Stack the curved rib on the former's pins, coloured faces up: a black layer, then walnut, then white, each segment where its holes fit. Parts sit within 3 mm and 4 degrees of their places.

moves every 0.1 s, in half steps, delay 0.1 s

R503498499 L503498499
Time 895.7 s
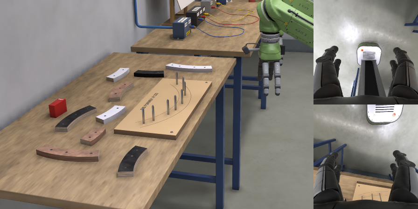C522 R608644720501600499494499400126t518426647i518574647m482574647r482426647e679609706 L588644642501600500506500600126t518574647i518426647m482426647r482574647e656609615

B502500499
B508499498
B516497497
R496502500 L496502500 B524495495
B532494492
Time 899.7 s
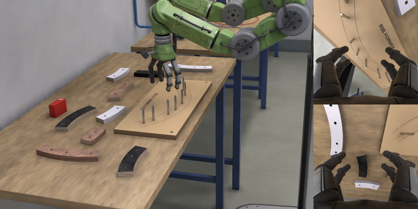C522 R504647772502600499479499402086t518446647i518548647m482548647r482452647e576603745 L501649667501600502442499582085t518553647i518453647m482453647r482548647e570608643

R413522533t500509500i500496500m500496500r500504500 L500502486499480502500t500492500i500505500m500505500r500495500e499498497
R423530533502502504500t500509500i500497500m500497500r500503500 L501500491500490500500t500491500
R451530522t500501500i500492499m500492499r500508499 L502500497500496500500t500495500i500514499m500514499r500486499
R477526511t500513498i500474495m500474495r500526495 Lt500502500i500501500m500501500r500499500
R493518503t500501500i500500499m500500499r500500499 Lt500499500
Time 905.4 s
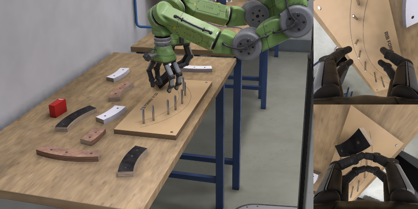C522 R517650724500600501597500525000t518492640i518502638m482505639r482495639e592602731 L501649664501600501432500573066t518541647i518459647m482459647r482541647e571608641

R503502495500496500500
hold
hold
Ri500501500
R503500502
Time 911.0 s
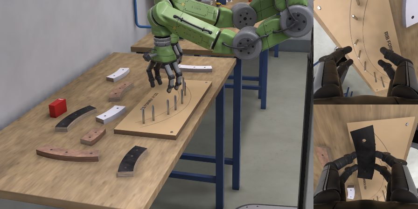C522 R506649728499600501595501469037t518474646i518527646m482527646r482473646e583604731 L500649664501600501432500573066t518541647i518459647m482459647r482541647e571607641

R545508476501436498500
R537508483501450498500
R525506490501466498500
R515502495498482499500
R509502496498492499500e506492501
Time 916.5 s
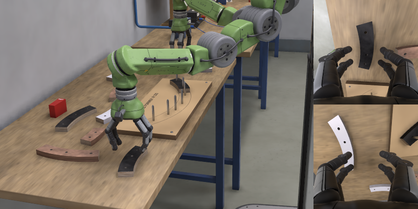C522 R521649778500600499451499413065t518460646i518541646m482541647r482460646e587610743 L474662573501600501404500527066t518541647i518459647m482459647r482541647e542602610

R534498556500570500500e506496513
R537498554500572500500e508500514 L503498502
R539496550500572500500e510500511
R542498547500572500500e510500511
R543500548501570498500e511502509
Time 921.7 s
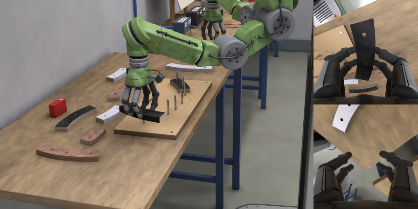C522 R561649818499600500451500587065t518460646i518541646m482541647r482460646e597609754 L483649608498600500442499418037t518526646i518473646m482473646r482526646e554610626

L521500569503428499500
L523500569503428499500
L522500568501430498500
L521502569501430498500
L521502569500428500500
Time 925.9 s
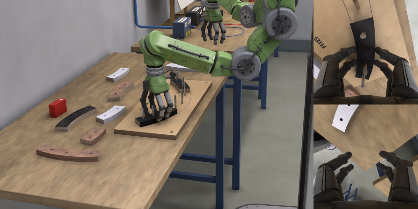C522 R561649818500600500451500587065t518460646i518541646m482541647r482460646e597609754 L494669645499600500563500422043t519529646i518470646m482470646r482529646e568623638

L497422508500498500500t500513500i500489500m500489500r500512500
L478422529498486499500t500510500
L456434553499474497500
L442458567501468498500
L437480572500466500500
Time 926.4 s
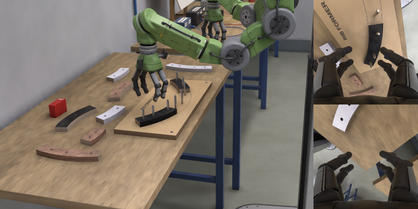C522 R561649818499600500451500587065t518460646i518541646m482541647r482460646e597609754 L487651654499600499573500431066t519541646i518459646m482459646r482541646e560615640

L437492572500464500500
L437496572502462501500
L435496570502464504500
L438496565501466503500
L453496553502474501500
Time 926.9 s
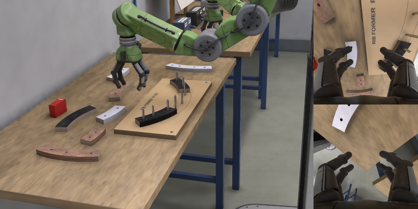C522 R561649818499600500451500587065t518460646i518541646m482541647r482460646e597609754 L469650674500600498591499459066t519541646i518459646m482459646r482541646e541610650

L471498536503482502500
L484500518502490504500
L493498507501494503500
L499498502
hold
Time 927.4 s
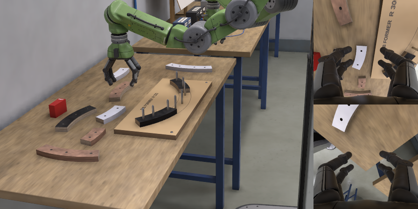C522 R561649818499600500451500587065t518460646i518541646m482541647r482460646e597609754 L462649681500600498596499471066t519541646i518459646m482459646r482541646e533604656

Le507482497
Le507480497
Le507478497
Le507478497
L502498497e505480496
Le505480496
L500498496
Le505478496
Le506478499
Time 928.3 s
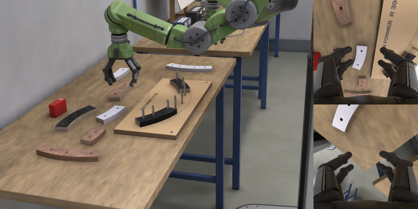C522 R561649818499600500451500587065t518460646i518541646m482541647r482460646e597609754 L462649681500600499596499471066t519541646i518459646m482459646r482541646e533604656

Le506480499
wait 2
B501502499
B505510496
L502500497 B512521491
B518531486
B523540483
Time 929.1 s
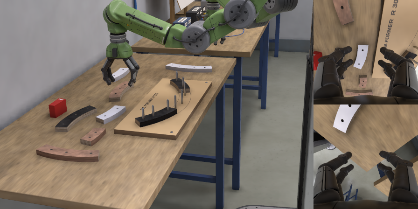C522 R561649816499600499452500588065t518460646i518541646m482541647r482460646e595609750 L460649680500600498595500470066t519541646i518459646m482459646r482541646e529604653

B527548480
B530553477
B531555475
B531555476
B531554476
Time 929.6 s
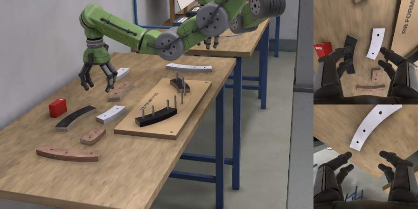C522 R550649797500600500459500591065t518460646i518541646m482541647r482460646e580609730 L440650669500600499593499463066t519541646i518459646m482459646r482541646e508604638

B529551478
B526545480
B521537484
B516528488
B510518492
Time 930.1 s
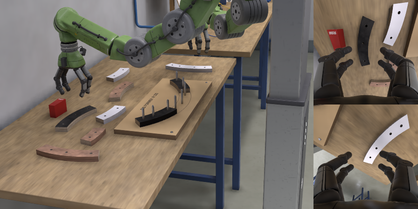C522 R540649780500600500467500594065t518460646i518541646m482541647r482460646e565609711 L419650661500600499589499455066t519541646i518459646m482459646r482541646e485604625

B504508496
hold
hold
hold
hold
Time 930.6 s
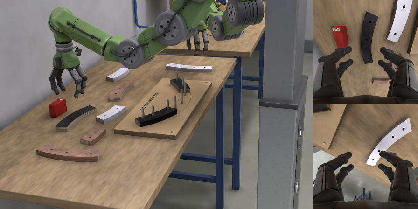C522 R539649777499600500468500595065t518460646i518541646m482541647r482460646e562609707 L417649661500600499589500454066t519541646i518459646m482459646r482541646e481604622

hold
hold
hold
hold
hold
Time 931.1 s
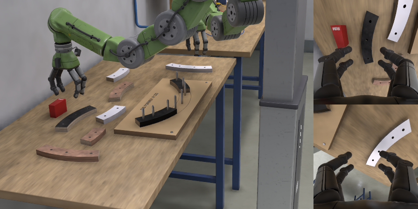C522 R538649777500600500468500595065t518460646i518541646m482541647r482460646e562609707 L416650660500600499589499454066t519541646i518459646m482459646r482541646e481604622

L508520503
L511542505
L511552502
L504552498
L502552497
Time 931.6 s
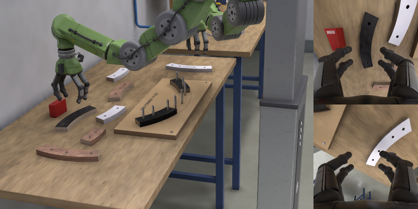C522 R539649777499600500468500595065t518460646i518541646m482541647r482460646e562609707 L418657661500600498589499454066t519541646i518459646m482459646r482541646e483607622

L501550498
L501548498
L504548498
L501532498
L499514497
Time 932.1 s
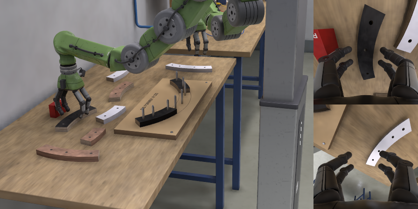C522 R539649777499600500468500595065t518460646i518541646m482541647r482460646e562609707 L418671661500600498589499454066t519541646i518459646m482459646r482541646e484609622

hold
hold
L502498497
hold
L501500498t500497500i500503500m500503500r500497500
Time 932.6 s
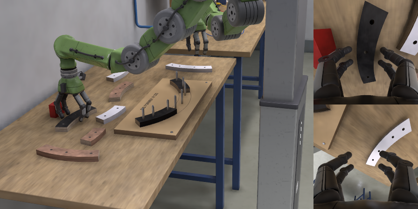C522 R539649777499600500468500595065t518460646i518541646m482541647r482460646e562609707 L418673661500600499589499454066t519541646i518459646m482459646r482541646e484609622

Lt500491500i500508500m500509500r500491500
L501500498t500488500i500512500m500512500r500488500
L502502497t500488500i500512500m500512500r500488500
L502502497t500489500i500512500m500511500r500489500
L502502497t500494499i500509498m500509498r500491499
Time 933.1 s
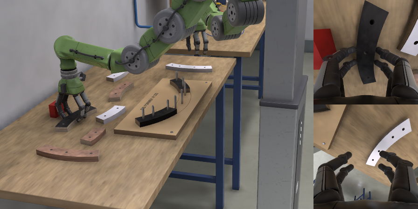C522 R539649777499600500468500595065t518460646i518541646m482541647r482460646e562609707 L418674661500600499589499454042t519529646i518470646m482471646r482529646e484609622

L501500498t500485495i500522493m500522493r500479493
L501488498t500475490i500535485m500535485r500465485
L503468499t500473489i500538483m500538483r500462483
L504438500500502500500i500538483r500463483
L511416502500508500500
L532408506500526500500m500537483
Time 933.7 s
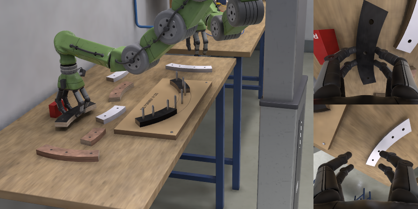C522 R538649777499600500468500595065t518460646i518541646m482541647r482460646e562609707 L418667662500600499589500453037t519526646i518472646m482473646r482526646e484609622

L556414511500546500500
L573440515499562497500
L580470514499568497500
L582492516499570497500
L582500516498570499500
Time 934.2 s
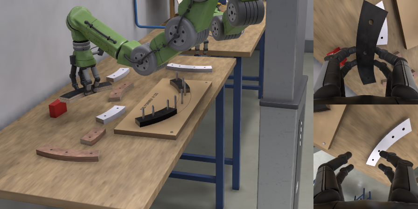C522 R539649777499600500468500595065t518460646i518541646m482541647r482460646e562609707 L433650665499600500561501420037t519526646i518472646m482473646r482526646e492611621

L586502518498572499500
L587500519499572497500
L588500517499570497500
L587500516498570499500
L587500516498572499500
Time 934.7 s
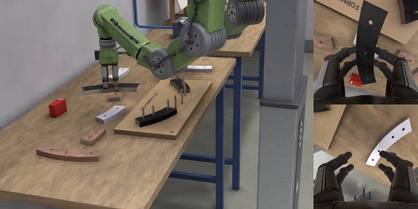C522 R539649777499600500468500595065t518460646i518541646m482541647r482460646e562609707 L455650669499600500500500400037t519526646i518472646m482473646r482526646e507614618

L586500518499572497500
L584500519501570498500
L583500518501570498500
L583500518498570499500
L584498517498568499500
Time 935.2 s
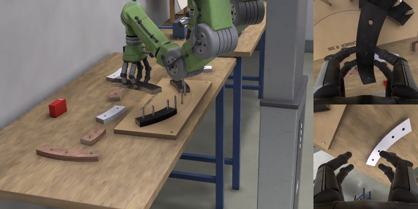C522 R539649777499600500468500595065t518460646i518541646m482541647r482460646e562609707 L478650674499600501438500422037t519526646i518472646m482473646r482526646e518613614

L585498515501568498500
L585500515501570498500
L582504516501568498500
L582506516501568498500
L578504515501566498500
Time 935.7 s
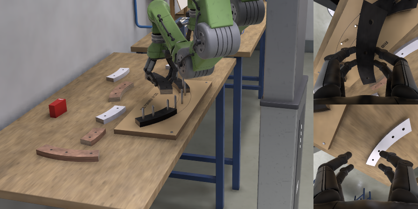C522 R539649777499600500468500595065t518460646i518541646m482541647r482460646e562609707 L500650679499600501403499476037t519526646i518472646m482473646r482526646e526612611

L573504512498560499500
L556502509500546500500
L535502505501530498500
L521502501501516498500
L510500499501508498500
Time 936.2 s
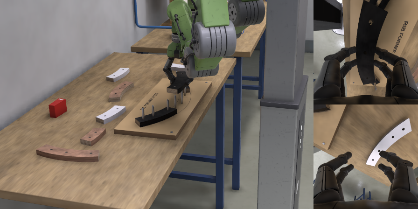C522 R539649777499600500468500595065t518460646i518541646m482541647r482460646e562609707 L517652683500600501403500524037t519526646i518472646m482473646r482526646e530612611

L504500498
L501500498
L501500498500500500500
hold
L501498498
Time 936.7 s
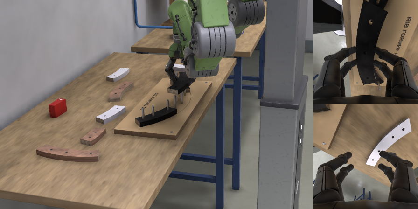C522 R539649777499600500468500595065t518460646i518541646m482541647r482460646e562609707 L518652683501600501404500528037t519526646i518472646m482473646r482526646e530612611

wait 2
L499502494
L495506492502502501500
L497508493
L499508494
L499510497
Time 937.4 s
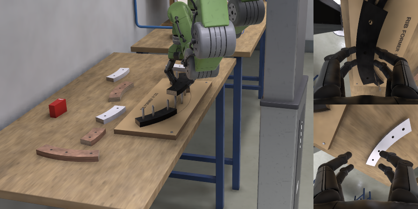C522 R539649777499600500468500595065t518460646i518541646m482541647r482460646e562609707 L517653683500600501404500529037t519526646i518472646m482473646r482526646e530613610

L501512498
L501514498
L501518498
L501524498
L502530497
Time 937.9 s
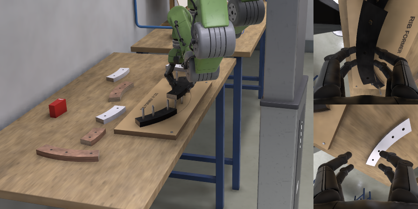C522 R539649777499600500468500595065t518460646i518541646m482541647r482460646e562609707 L517658683500600501404500529037t519526646i518472646m482473646r482526646e530615609

L500532496
L500532496
L499532497
L500532500
L501524498
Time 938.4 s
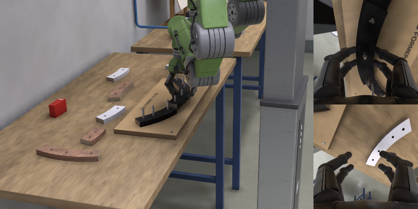C522 R539649777499600500468500595065t518460646i518541646m482541647r482460646e562609707 L517666682500600501404500529037t519526646i518472646m482473646r482526646e530619608

L501512498
L501504498
hold
hold
Lt500481493i500530489m500529489r500472489
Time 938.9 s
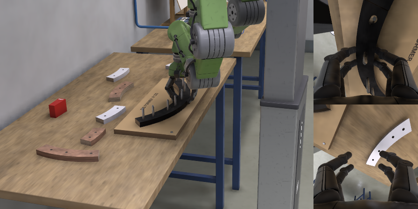C522 R539649777499600500468500595065t518460646i518541646m482541647r482460646e562609707 L517670683500600501404500529037t519526646i518472646m482473646r482526646e531620608

L499502497t500493499i500511498m500511498r500490498
L500500496t500501500i500500501m500499500r500501500
L500498496t500501500i500499500m500499500r500501500
L499490497t500502500i500499500m500499500r500501500
R498498496 L499474497t500502500i500498500m500498500r500501500
R489498491500496500500 L496440495t500505500i500495500m500495500r500505500
R477498484500492500500 L486416492t500511500i500489499m500489500r500511500
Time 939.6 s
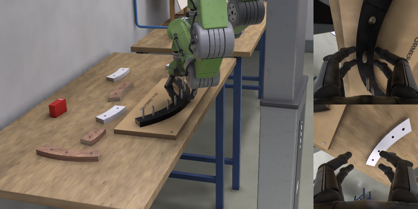C522 R538649777499600500468500595065t518460646i518541646m482541647r482460646e562609707 L517667683500600501404500529043t519529646i518469647m482470646r482529646e530619608

R454498467500484500500 L453422473498502499500t500510500r500511500
R431498452500476500500 L419442452i500494500
R411498443502470501500 L398468441497502501500
R403498440502468501500 L389488441499502502500
R405500441499468502500 L385498438499502502500t500501500
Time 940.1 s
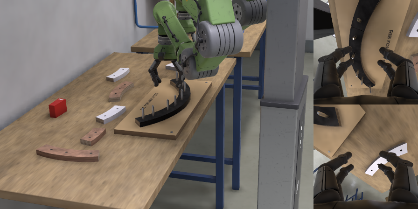C522 R523649768500600500452500588065t518460646i518541646m482541647r482460646e558609704 L501650674501600501405500530065t519540646i518459646m482460646r482540646e528611606

R406500442499468502500 L386498437499504502500
R407496440499468502500e483504497 L387500435e477476495
R407494440499468502500 L386498434499502502500
R407494440499470502500 L386496434499502502500
R407498440499470502500 L383496435499504502500
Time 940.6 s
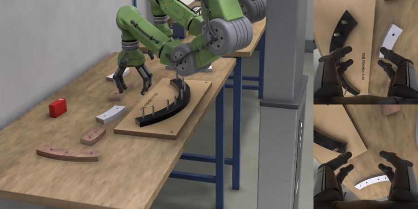C522 R497649753500600500428500569065t518460646i518541646m482541647r482460646e550609702 L470650658501600501405501533065t519541646i518459647m482459646r482541646e521606604

R409498441499468502500 L382496436
R408498443499468502500 L382498436
R407500440499468502500 L385498436500502504500
R407506440499468502500e443482493 L387498435500504504500e461496502
R415522443499470502500 L392500435e423480499
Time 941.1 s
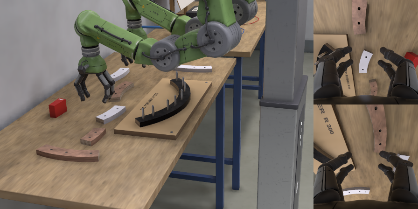C522 R471649738500600499411501545065t518460646i518541646m482541647r482460646e536607702 L438650642501600501406501535065t519541646i518459647m482459646r482541646e505602607

R428538449501474503500 L396498440500502500500
R453544466501484503500 L420496455
R477540484500492504500 L448496470500502504500
R498528496 L474498481
R504514500 L489496491
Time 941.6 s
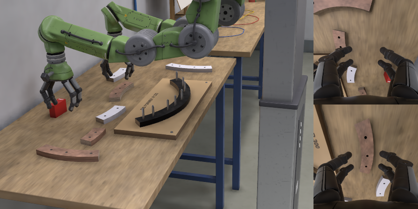C522 R454659727501600500404501527065t518460646i518541646m482541647r482460646e526607700 L414650629501600501407501537065t519541646i518459647m482459646r482541646e488597606

R505504503 L498494496
L501498498500500500500
hold
R500500500
hold
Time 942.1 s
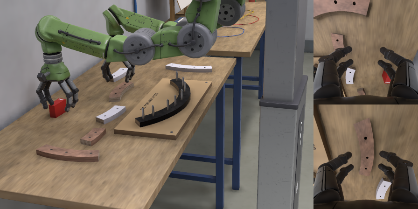C522 R455661727499600499404499527065t518460646i518541646m482541647r482460646e526609700 L412650628500600501407500537065t519541646i518459647m482459646r482541646e486597606

hold
L504498500
L503498502
L503498502
hold
